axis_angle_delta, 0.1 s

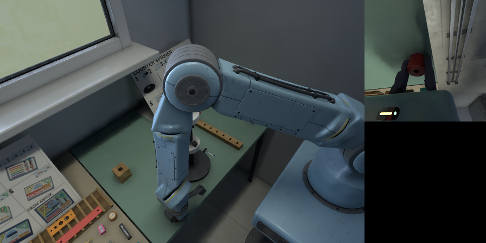R 375 307 21, 0 0 -100, -100 0 0, 30. Base. Camera 126 475 738, 54 -49 -69, -73 -68 -8

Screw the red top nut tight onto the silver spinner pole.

position: 0.0 0.0 0.6; rotation: -0.01 -0.94 0.35 0.1; gripper: 0.0
base: 0.0 0.0 0.0
